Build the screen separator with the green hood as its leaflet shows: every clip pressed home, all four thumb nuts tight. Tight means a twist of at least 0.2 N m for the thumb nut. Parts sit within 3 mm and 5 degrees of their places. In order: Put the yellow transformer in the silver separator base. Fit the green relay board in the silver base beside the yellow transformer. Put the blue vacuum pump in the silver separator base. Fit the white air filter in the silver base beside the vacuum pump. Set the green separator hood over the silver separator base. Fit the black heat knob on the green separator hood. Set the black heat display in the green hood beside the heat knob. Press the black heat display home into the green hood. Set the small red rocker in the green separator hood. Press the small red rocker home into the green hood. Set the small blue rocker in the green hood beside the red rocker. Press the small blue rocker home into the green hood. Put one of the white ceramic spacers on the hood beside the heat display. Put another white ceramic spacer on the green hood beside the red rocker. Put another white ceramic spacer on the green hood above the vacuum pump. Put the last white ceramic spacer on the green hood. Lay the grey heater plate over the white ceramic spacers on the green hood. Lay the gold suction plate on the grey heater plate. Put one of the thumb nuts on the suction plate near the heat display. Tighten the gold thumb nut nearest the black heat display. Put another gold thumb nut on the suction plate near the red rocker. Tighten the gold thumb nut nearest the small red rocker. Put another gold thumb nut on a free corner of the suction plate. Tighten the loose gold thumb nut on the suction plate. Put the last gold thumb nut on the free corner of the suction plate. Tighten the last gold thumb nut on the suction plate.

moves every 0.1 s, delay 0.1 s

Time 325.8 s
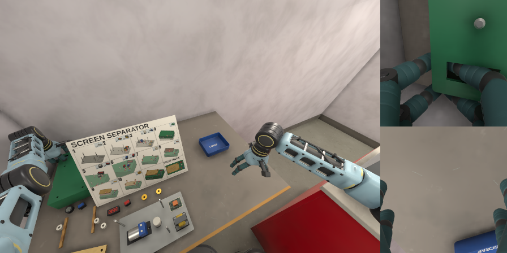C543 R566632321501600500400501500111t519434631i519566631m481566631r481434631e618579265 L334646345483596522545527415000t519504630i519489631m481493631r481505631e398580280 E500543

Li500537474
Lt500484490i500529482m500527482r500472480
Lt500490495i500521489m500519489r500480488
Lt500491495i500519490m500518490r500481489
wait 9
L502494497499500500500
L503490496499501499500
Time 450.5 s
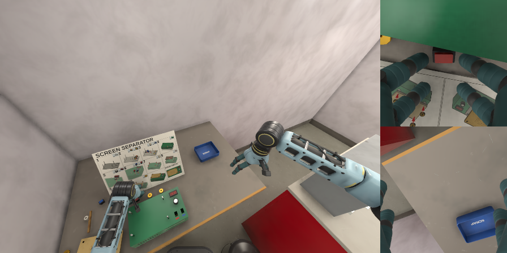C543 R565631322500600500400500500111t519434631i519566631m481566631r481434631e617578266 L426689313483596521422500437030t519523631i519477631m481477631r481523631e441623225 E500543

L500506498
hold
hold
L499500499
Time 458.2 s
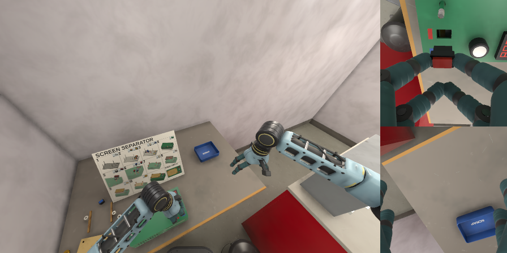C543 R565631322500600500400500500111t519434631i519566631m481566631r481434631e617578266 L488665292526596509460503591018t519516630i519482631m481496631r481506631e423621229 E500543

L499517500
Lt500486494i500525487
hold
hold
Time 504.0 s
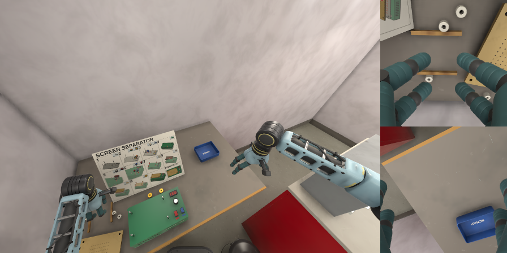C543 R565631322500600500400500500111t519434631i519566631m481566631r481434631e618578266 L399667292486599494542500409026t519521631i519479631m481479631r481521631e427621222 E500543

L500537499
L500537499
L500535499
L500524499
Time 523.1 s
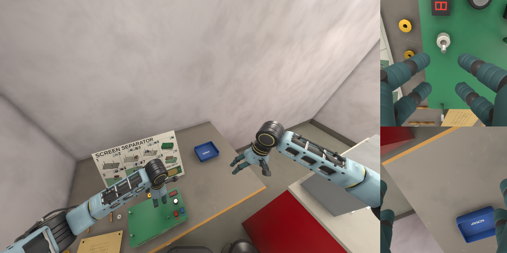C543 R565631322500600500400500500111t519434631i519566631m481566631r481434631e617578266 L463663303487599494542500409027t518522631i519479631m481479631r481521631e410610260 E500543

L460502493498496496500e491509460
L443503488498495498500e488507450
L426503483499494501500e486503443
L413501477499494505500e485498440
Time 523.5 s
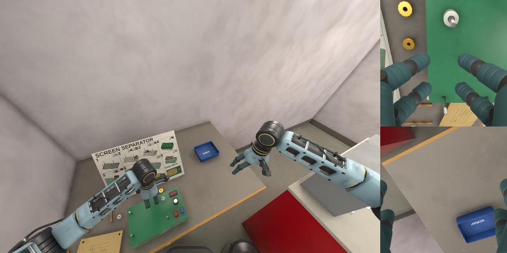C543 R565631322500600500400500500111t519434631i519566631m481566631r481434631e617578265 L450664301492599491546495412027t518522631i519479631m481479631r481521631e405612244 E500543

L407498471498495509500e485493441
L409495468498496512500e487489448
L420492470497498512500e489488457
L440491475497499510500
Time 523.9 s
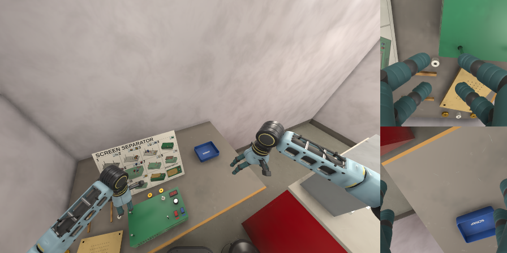C543 R565630322500600500400500500111t519434631i519566631m481566631r481434631e618578266 L421663293485598488552498414027t518522631i519479631m481479631r481521631e401609226 E500543

L462493484498500508500e495493483
L481496492499500505500
hold
L498499498
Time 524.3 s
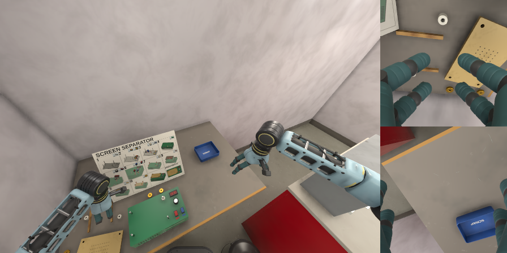C543 R565630322501600500400501500111t519434631i519566631m481566631r481434631e618578266 L409661288479597487552500415027t518522631i519479631m481479631r481521631e400607222 E500543

hold
hold
L500514498i500499500m500501500r500499500
L500528499t500497499i500505499m500506498r500494498
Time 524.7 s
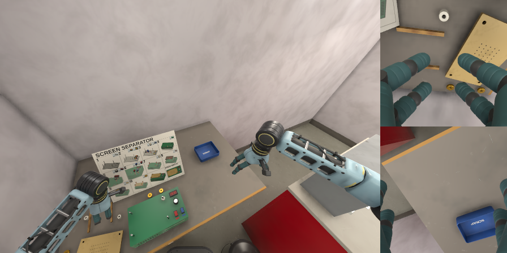C543 R565630322501600500400501500111t519434631i519566631m481566631r481434631e618578266 L408661288477596486552500415027t518522631i519479631m481479631r481521631e400607222 E500543

L500540499t500501500i500499500m500501500r500499500
L500545500t500500501i500500501m500499500r500501500
L500545499
L500542499
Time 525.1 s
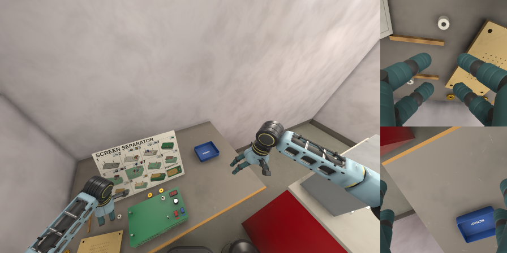C543 R565630322501600500400501500111t519434631i519566631m481566631r481434631e618578266 L408674288477596486552500415027t518522631i519479631m481480631r481520631e403610223 E500543

L501530498
hold
hold
hold
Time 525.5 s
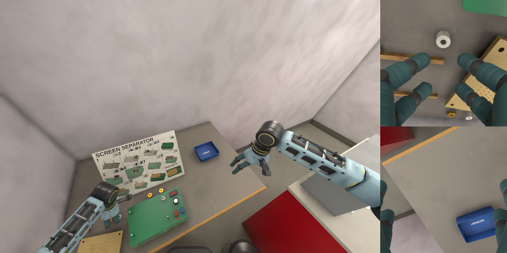C543 R565630322501600500400501500111t519434631i519566631m481566631r481434631e618578266 L408683287477596486552500415026t518521632i519479631m481479631r481521631e404611223 E500543

hold
L500500500
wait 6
L500501499
L499503499
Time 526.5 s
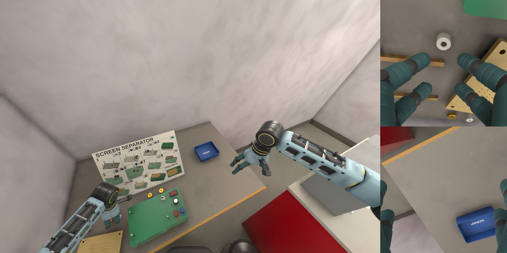C543 R565630322501600500400501500111t519434631i519566631m481566631r481434631e618578266 L408683288477596486552500415026t518521632i519479631m481479631r481521631e404611223 E500543

L499505498
L499507498
L499507498
L500507498
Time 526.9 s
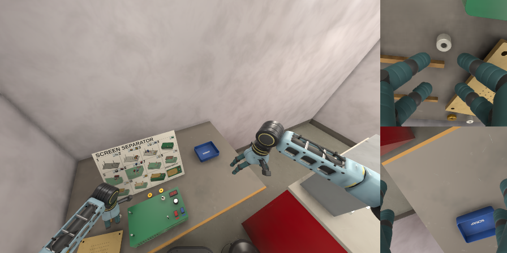C543 R565630322501600500400501500111t519434631i519566631m481566631r481434631e618578266 L408685287477596486552500415026t518521632i519479631m481479631r481521631e405611223 E500543

L500507499
L500508499
L500508499
L500508498
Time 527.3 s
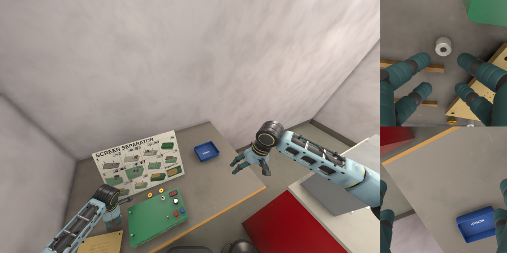C543 R565630322501600500400501500111t519434631i519566631m481566631r481434631e618578266 L408688287477596486552500415026t518521632i519479631m481479631r481521631e406612224 E500543

L500507499
L500507499
L500507499
L500507499
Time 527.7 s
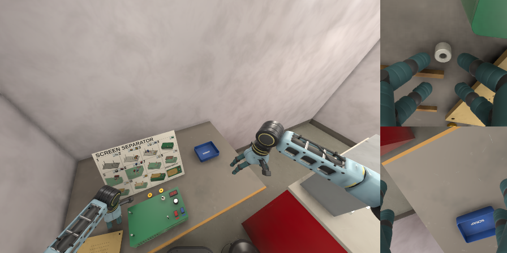C543 R565630322501600500400501500111t519434631i519566631m481566631r481434631e618578266 L408690287477596486552500415026t518521632i519479631m481479631r481521631e406612224 E500543

hold
hold
hold
hold
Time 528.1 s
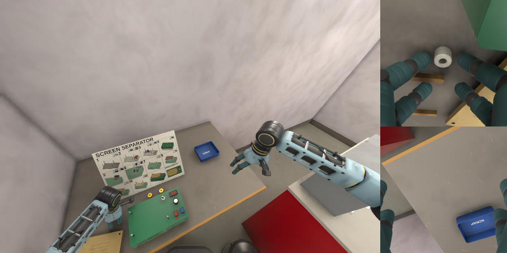C543 R565630322501600500400501500111t519434631i519566631m481566631r481434631e618578266 L408692287477596486552500415026t518521632i519479631m481479631r481521631e407613224 E500543

L500500499
L500501500
L501501501
hold
Lt500499499
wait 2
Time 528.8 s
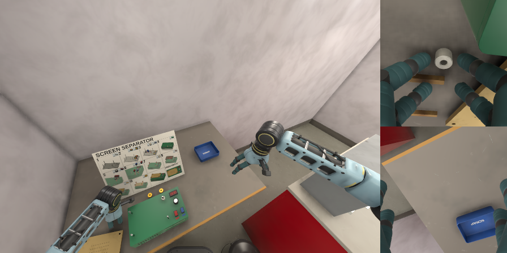C543 R565630322501600500400501500111t519434631i519566631m481566631r481434631e618578266 L408692288477596486552500415025t518521631i519480631m481479631r481521631e407613225 E500543

Lt500496500i500505500m500504500r500496500
hold
Lt500496500i500505500m500504500r500496500
Lt500496500i500506500m500504500r500496500
Lt500496500m500504500r500496500
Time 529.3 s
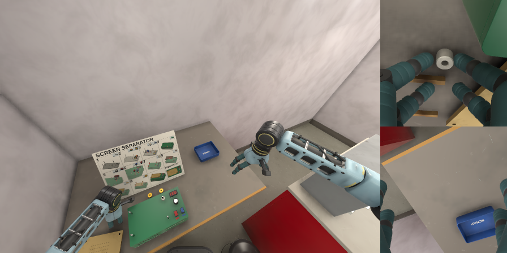C543 R565630322501600500400501500111t519434631i519566631m481566631r481434631e618578266 L408692288477596487552501415018t518517631i519482631m481483631r481517631e407613225 E500543

Lt500496500i500506500m500504500r500496500
Lt500501500i500501499m500504500r500496500
Li500501499m500504500r500496500
Lm500504500r500496500
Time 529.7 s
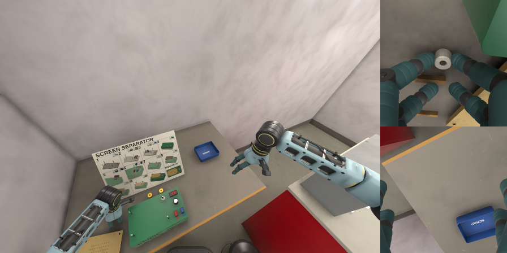C543 R565630322500600500400500500111t519434631i519566631m481566631r481434631e617578266 L408692288477596487552501415015t518515631i519484632m481487631r481513631e407613225 E500543

Lm500504500r500496500
Li500501500m500504500r500496500
Lm500504500r500496500
Lm500501500r500499500
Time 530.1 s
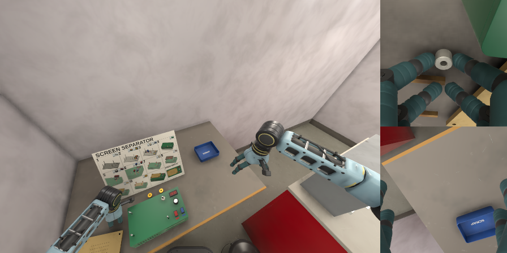C543 R565630322501600500400501500111t519434631i519566631m481566631r481434631e618578266 L408692288477596487552500415016t518516631i519484631m481491631r481509631e407613225 E500543

Lt500496499i500507498m500505498r500495498
Lt500493498i500512496m500509496r500491496
Lt500491497i500514495m500512494r500488494
Lt500493497i500511496m500509495r500491495
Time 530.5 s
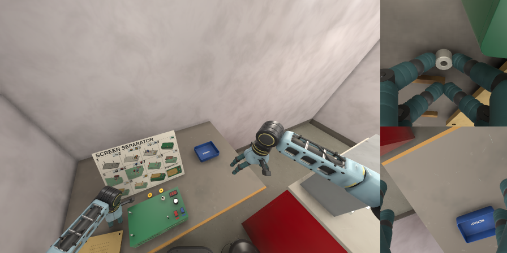C543 R565630322501600500400501500111t519434631i519566631m481566631r481434631e618578266 L408692288477596486552500415012t518514631i519486631m481494630r481506630e407613225 E500543

Lt500494498i500509497m500507497r500493497
Lt500497499i500505498m500503498r500497498
hold
hold
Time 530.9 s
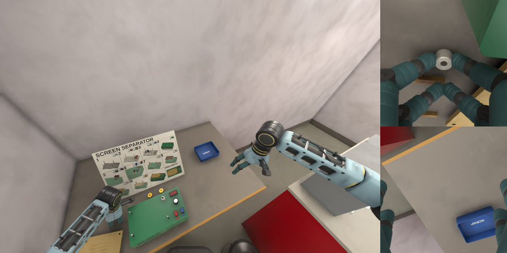C543 R565630322501600500400501500111t519434631i519566631m481566631r481434631e618578266 L408692288477596486552500415012t518514631i519486631m481494630r481506630e407613225 E500543

L500496499
L500492499m500504499r500496499
L499486499
L499481499
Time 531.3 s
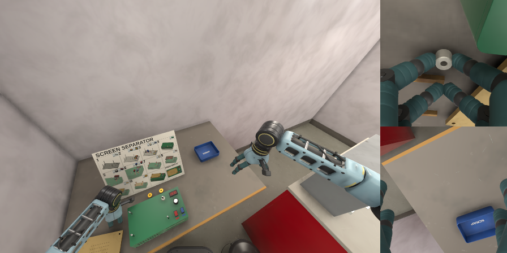C543 R565630322501600500400501500111t519434631i519566631m481566631r481434631e618578266 L408691288477596486552500415013t518514631i519485631m481493630r481506630e406613224 E500543

L499474498
L498468498
L498460498t500496498i500507497m500506497r500494497
L498454499t500495498i500509497m500507496r500493496
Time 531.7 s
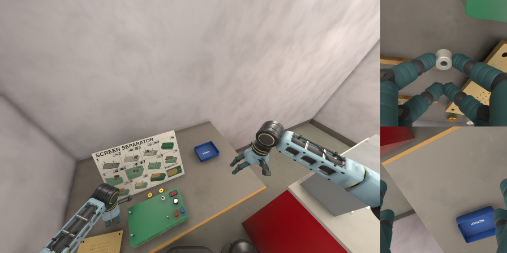C543 R565630322501600500400501500111t519434631i519566631m481566631r481434631e618578266 L408684288477596487552500415013t518514631i519485631m481494630r481506630e405611223 E500543

L498451499t500494498i500510497m500508496r500492496
L499452499t500493498i500511496m500509496r500491496
L499465498t500492497i500512495m500510495r500490495
hold
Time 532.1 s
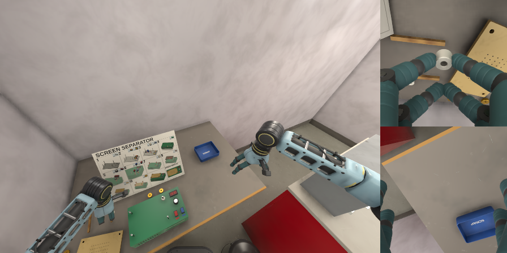C543 R565630322501600500400501500111t519434631i519566631m481566631r481434631e618578266 L407669288478597487552501415012t518514630i519486631m481494630r481506630e401608221 E500543

hold
Lt500494498i500510496m500508496r500492496
Lt500497499i500506498m500504498r500496498
Lt500498500i500505499m500503499r500497499
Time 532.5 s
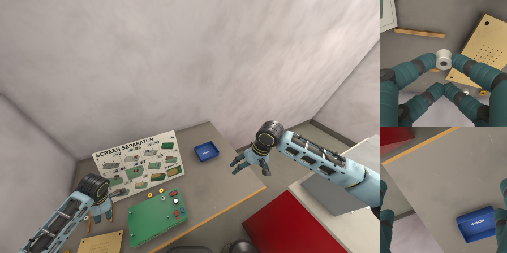C543 R565630322501600500400501500111t519434631i519566631m481566631r481434631e618578266 L407664287477596486552500415012t518514630i519486631m481494630r481506630e400607221 E500543

L500499499
hold
Lt500496499i500505498
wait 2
L502486500
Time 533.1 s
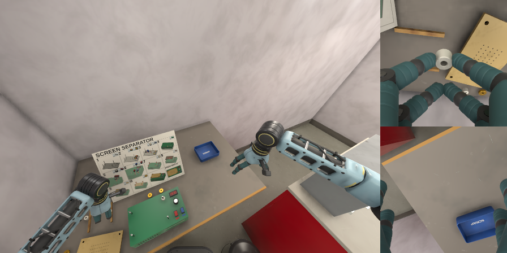C543 R565630322501600500400501500111t519434631i519566631m481566631r481434631e618578266 L407664287477596486552500415013t518514631i519485631m481493630r481507630e400607221 E500543

L504474501
L504475501
L503484500i500507498m500505498r500495498
Lt500495498i500508497m500507497r500494497
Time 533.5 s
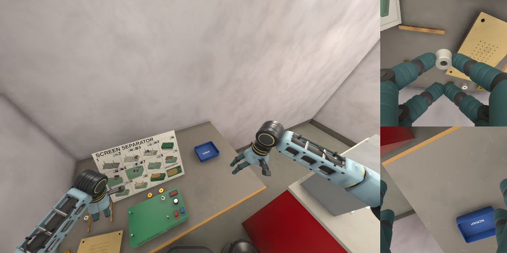C543 R565630322501600500400501500111t519434631i519566631m481566631r481434631e618578266 L408657288477596487552500415013t518514631i519485631m481493630r481506630e400607222 E500543

Lt500497498i500505498m500504498r500496498
Lt500497499
hold
L501500499
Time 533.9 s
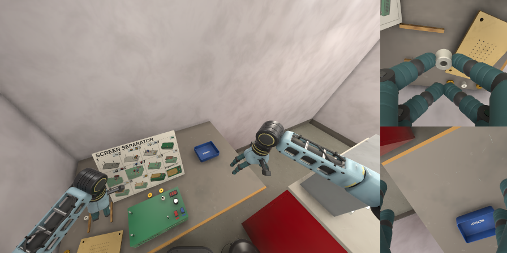C543 R565630322501600500400501500111t519434631i519566631m481566631r481434631e618578266 L408656288477596486552500415013t518515631i519485631m481494630r481506630e400607222 E500543

L506501501e498499505
L515502504
L527503508e502504519
L541504511e506508527
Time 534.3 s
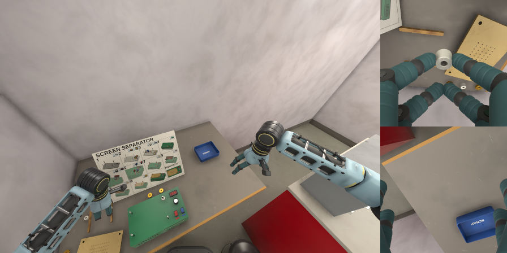C543 R565630322501600500400501500111t519434631i519566631m481566631r481434631e618578266 L411657289477596486552500415013t518515631i519485631m481494630r481506630e400607224 E500543

L554503514500501500500e509510536
L567502515500502499500t500496498i500506498m500505498r500495498e514512544
L576500514t500495498i500508497m500506497r500494497e517511551
L580497510500503499500t500494498i500509497m500508497r500492497e517505557
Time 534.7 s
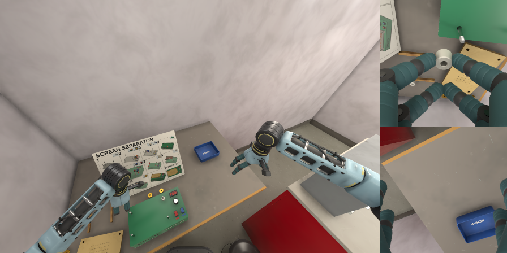C543 R565631322501600500400501500111t519434631i519566631m481566631r481434631e618578266 L432658294477596486551500414013t518514630i519485631m481494630r481506630e404612238 E500543

L580495505500503499500t500494498i500511496m500509496r500491496e516498562
L580493498500504499500t500493498i500512496m500510496r500490496e518493563
L580493489500505499500t500493497i500512495m500510495r500490495e523490562
L576495477500505499500e526489556
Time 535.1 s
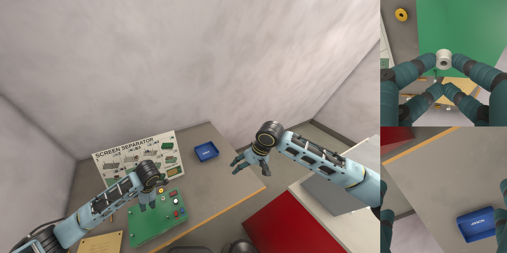C543 R565631322501600500400501500111t519434631i519566631m481566631r481434631e617578266 L455657295476596487548500412012t518514631i519486631m481494630r481506630e408611253 E500543

L559498471500505499500e519484548
L536502470e506479539
L514505475e495475531
L500506481e489476523
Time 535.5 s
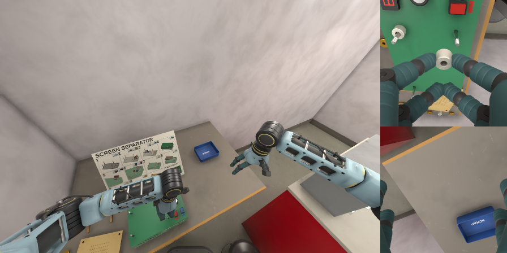C543 R565631322500600500400500500111t519434631i519566631m481566631r481434631e617578266 L473657287475596490543502410012t518514630i519486631m481494630r481506630e414605272 E500543

L494505487e489481515
L494503492
hold
Lt500495498i500508497m500506497r500494497
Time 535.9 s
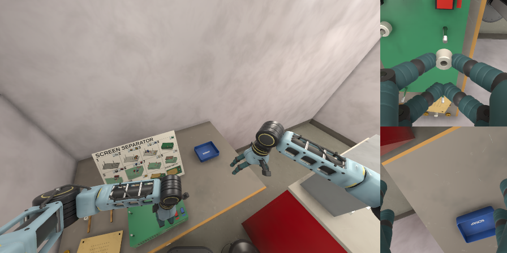C543 R565630322500600500400500500111t519434631i519566631m481566631r481434631e618578265 L472658284476596489543500410012t518514630i519486631m481494630r481506630e411600275 E500543

Lt500497500i500504499m500503499r500497499
hold
hold
Li500505498
